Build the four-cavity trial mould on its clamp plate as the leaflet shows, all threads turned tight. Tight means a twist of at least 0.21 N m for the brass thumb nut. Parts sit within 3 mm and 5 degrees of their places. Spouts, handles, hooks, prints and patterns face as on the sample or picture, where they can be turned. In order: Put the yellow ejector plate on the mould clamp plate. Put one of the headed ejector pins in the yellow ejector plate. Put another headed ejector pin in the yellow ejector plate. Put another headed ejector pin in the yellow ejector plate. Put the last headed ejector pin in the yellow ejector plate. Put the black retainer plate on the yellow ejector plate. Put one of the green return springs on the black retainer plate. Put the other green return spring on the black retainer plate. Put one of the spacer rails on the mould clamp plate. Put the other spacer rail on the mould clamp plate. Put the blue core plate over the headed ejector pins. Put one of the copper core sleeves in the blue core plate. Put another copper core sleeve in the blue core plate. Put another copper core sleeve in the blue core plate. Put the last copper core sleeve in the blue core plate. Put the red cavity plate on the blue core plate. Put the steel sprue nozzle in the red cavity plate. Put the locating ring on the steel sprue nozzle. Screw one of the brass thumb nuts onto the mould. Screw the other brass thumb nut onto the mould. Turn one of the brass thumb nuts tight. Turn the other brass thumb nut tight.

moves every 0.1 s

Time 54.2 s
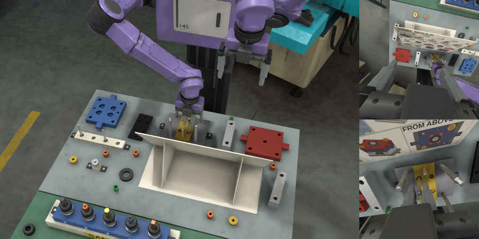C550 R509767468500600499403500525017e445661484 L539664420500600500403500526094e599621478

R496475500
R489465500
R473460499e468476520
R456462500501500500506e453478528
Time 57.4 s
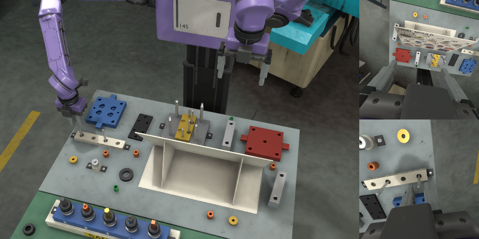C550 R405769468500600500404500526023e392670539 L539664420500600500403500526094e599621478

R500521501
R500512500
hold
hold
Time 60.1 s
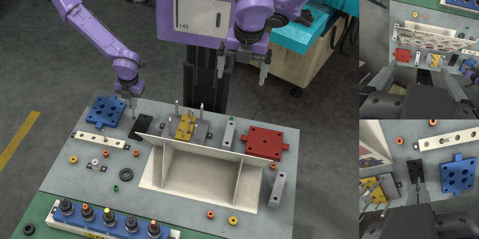C550 R459753476499600500404499526006e402656520 L539664420500600500403500526094e599621478

R576501512e545488444
R576503512e551491445
R576505512e557496447
R575509513e560501451
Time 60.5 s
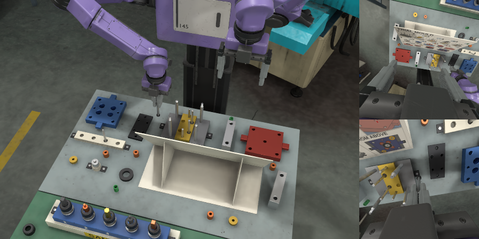C550 R483754479499600500404499526006e417652502 L539664420500600500403500526094e599621478

R567516511e558508457
R556522510e551514464
R538524507e535515475
R522521504e522515484
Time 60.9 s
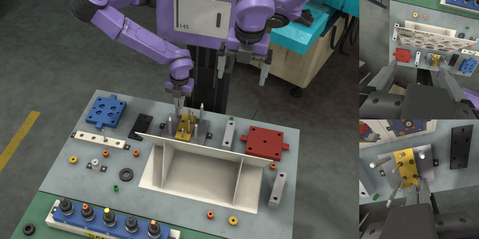C550 R501759483499600501404499526006e434655489 L539664420500600500403500526094e599621478

R509515501
hold
hold
hold
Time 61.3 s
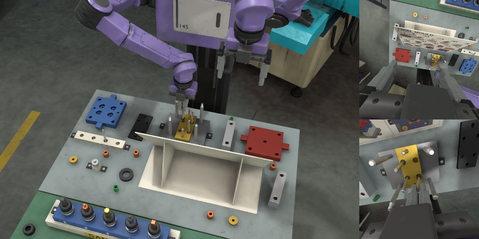C550 R503763483500600500404500526006e436658487 L539664420500600500403500526094e599621478

R501500500
hold
R501501500
R500503500
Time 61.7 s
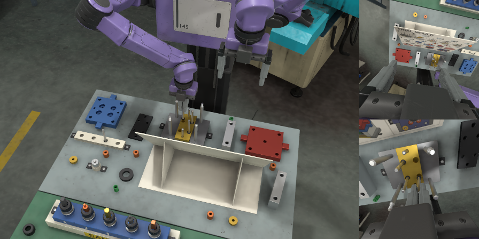C550 R504763483500600500404500526006e436658487 L539664420500600500403500526094e599621478

R500506500
R500509500
R501511500
R501510500
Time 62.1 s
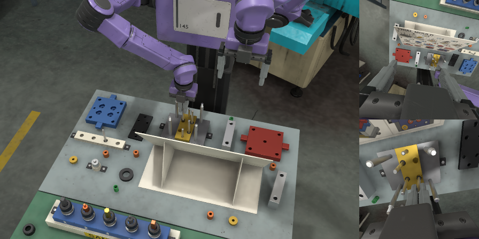C550 R504765483500600500404500526006e437659487 L539664420500600500403500526094e599621478

R500508501
hold
hold
hold
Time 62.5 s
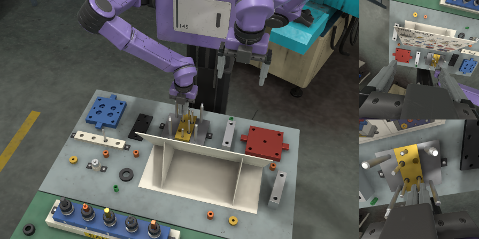C550 R504767483500600500404500526006e438660486 L539664420500600500403500526094e599621478

R500500500
hold
R500500500500500500511
hold
hold
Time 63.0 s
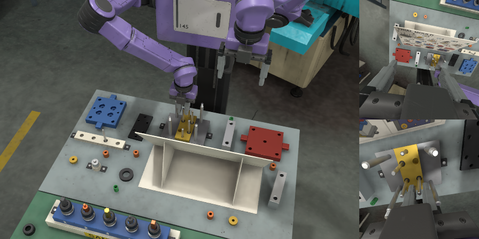C550 R504767483500600500404500526017e438660486 L539664420500600500403500526094e599621478

hold
R500497500
R500492500
R499481499e493489506
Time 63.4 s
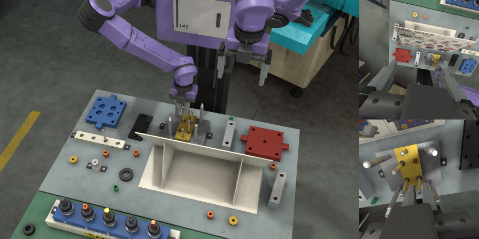C550 R504766483500600500404500526017e438660486 L539664420500600500403500526094e599621478

R496470499e488482510
R485463496e476478518
R469462491e463478527
R452468486500500500506e451484535
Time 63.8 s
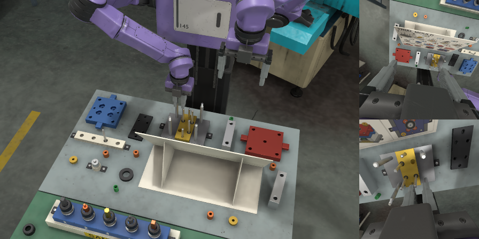C550 R499755481500600500404500526017e432654491 L539664420500600500403500526094e599621478

R439478482e444492541
R431487480e444500545
R428494479e447507546
R427499479e452511546
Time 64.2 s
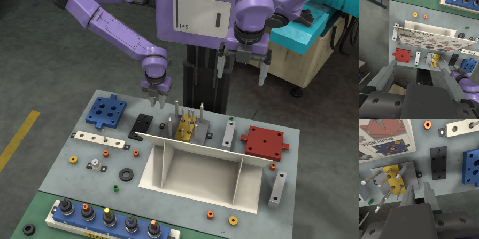C550 R478751475501600500403501526023e414652505 L539664420500600500403500526094e599621478

R426501479e458514545
R425503479e464516544
R425505479e469517541
R425507479e475517536
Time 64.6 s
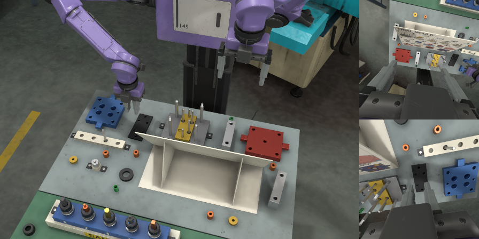C550 R455751469501600500403501526023e402657519 L539664420500600500403500526094e599621478

R425510478e481518530
R431516480e486518522
R441524483e490518512
R456528488e495515504
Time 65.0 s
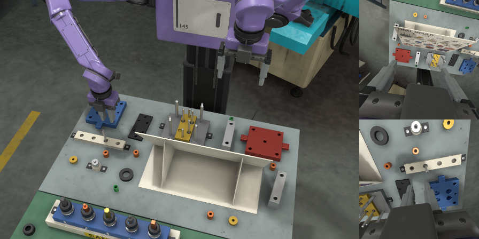C550 R434756463501600500403501526023e396663528 L539664420500600500403500526094e599621478

R473527493e498512498
R486520496e500508496
hold
hold
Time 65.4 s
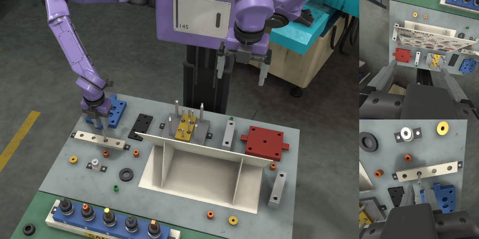C550 R429763462500600500404500526023e396666527 L539664420500600500403500526094e599621478

R500501500
hold
hold
R500505500
R500511500
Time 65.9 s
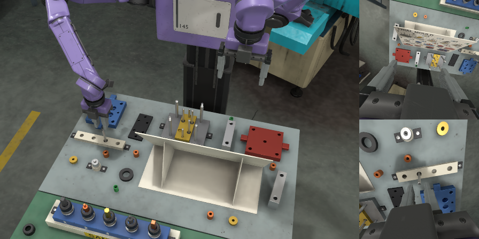C550 R429763462500600500404500526023e396666527 L539664420500600500403500526094e599621478

R500520500
R500527501500499501500
R500526500
R500521501
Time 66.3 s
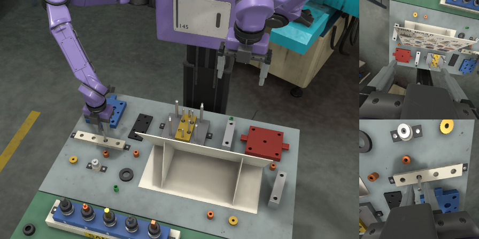C550 R429771462499600500403499525023e397668523 L539664420500600500403500526094e599621478

R499512500500500500500
hold
R500502500
hold
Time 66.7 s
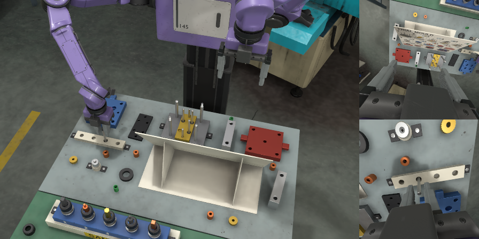C550 R429773462500600500403500526023e397669522 L539664420500600500403500526094e599621478

R500500500500500500477
R500500500
hold
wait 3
R500495500
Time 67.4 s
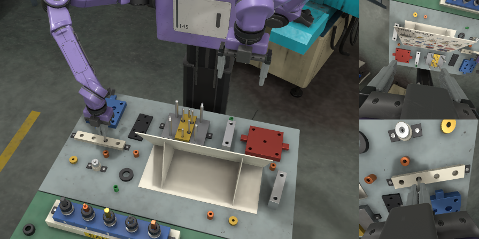C550 R429773462500600500403500526006e397669522 L539664420500600500403500526094e599622478

R501487500e497498507
R503473501
R507462502
R520456506
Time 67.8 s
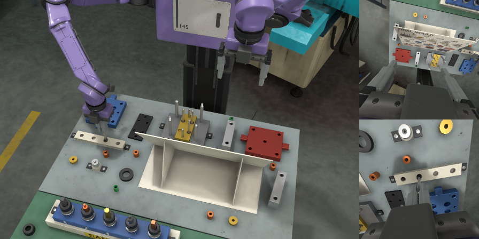C550 R429767462500600500403500526006e396667525 L539664420500600500403500526094e599621478

R536457510
R552465515e507480494
R563475518e512482483
R569484519e517483474
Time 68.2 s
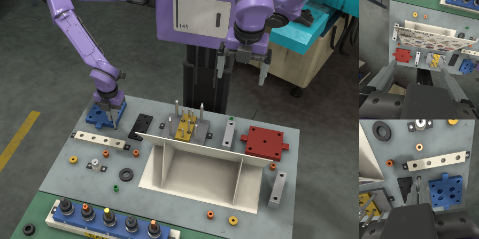C550 R443755465499600500403499526006e398661524 L539664420500600500403500526094e599621478

R572490520e523483466
R573493520e529483461
R574495520e535484457
R575497519e541486455
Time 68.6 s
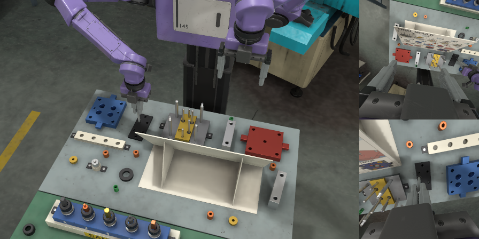C550 R465752471499600500403499526006e406655513 L539664420500600500403500526094e599621478

R575500516e547490453
R574504510e553495453
R571510503e556502454
R560520495e552512459
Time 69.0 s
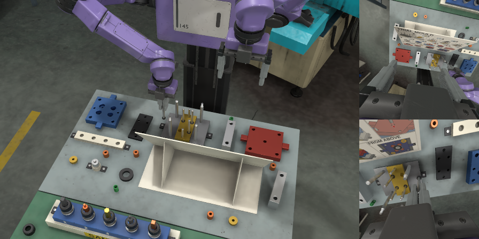C550 R485752474499600500403499526006e422653498 L539664420500600500403500526094e599621478

R546527488e543520466
R529529488
R515525491
R506516495
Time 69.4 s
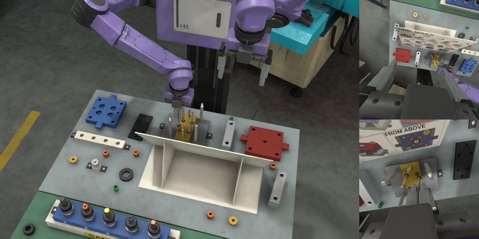C550 R500761471499600501403499526006e433658489 L539664420500600500403500526094e599621478

hold
hold
hold
hold
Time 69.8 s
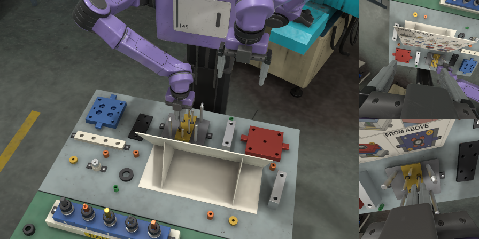C550 R500763471500600500403500526006e434660488 L539664420500600500403500526094e599621478

R499503500
R499505500
R499509500
R500511500
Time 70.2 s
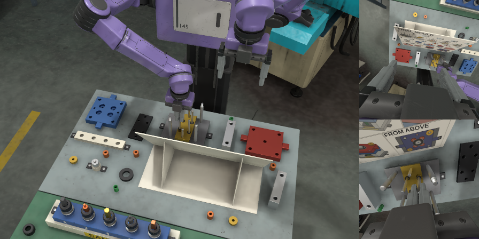C550 R500764471500600500403500526006e434660487 L539664420500600500403500526094e599621478

R500511500
R501509500
R500506500
hold
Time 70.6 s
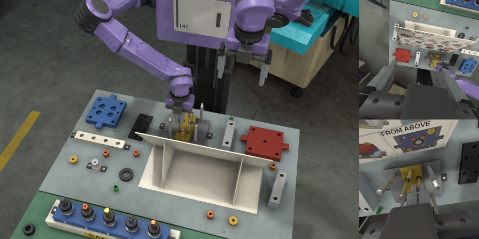C550 R500767471500600500403500526006e435662487 L539664420500600500403500526094e599621478

hold
hold
R500501500500500500511
hold
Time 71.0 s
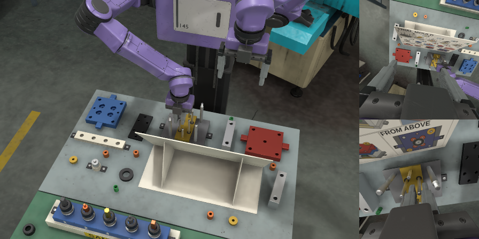C550 R500768471500600500403500526017e435662487 L539664420500600500403500526094e599621478

hold
hold
R500497500e497501501
R500491500
R500484501
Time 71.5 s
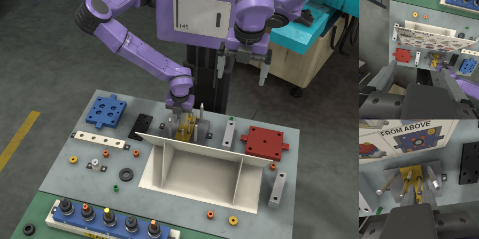C550 R500767471500600500403500526017e435662487 L539664420500600500403500526094e599621478

R499478501
R495473503
R488469508500501500500e482480515
R475474514e471482521
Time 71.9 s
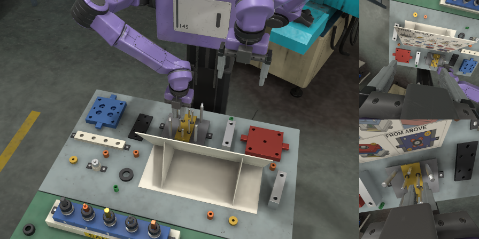C550 R500761471500600500403500526017e432657490 L539664420500600500403500526094e599621478

R460488522500502500500e461489527
R447506525500502500540e454499531
R438521522501502500540e451509533
R435531515501502500540e452517534
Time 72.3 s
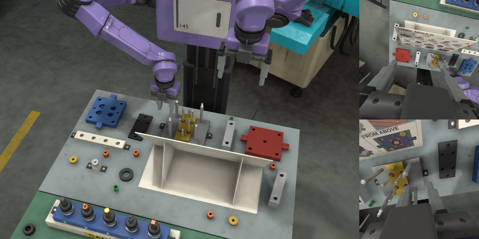C550 R485758478500600499404500528050e419655499 L539664420500600500403500526094e599621478

R434538509501502500524e456523533
R441543504500502501500e465526527
R452547502500502501500e477528517
R467544501e487526507
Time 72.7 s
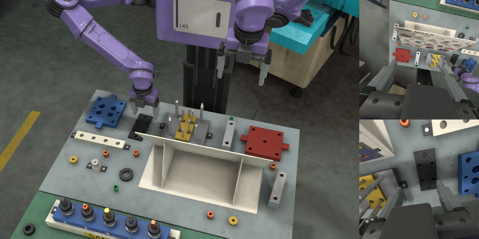C550 R466771480500600500405500530074e407663508 L539664420500600500403500526094e599621478

R481536501e495522500
R491524500
R497513500
hold
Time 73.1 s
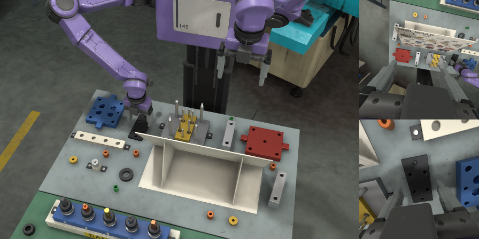C550 R461780481500600500405500530074e406669508 L539664420500600500403500526094e599621478

hold
hold
R500504500
R500508500
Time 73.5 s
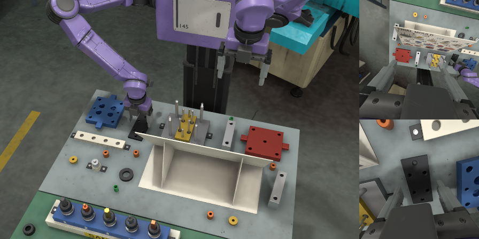C550 R461781481500600500405500530074e406669508 L539664420500600500403500526094e599621478

R500515500
R500520500
R500520500
R500516500
